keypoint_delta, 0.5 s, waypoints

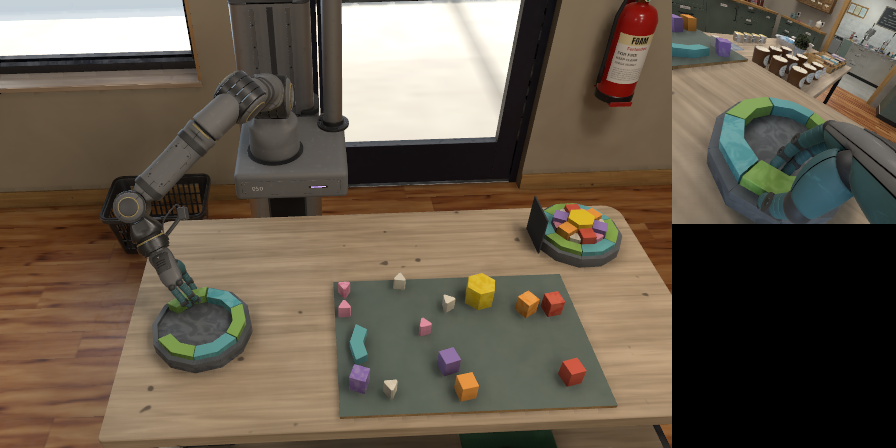R -307 934 858, 40 91 9, 22 -1 -97, 24, tips 13 20 104, 20 57 106, 6 58 105. Base. Camera 974, -1 66 76, 100 1 0

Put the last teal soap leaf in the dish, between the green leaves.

R545467485478505517494505492t500494500i500508500m500507500 B500500500
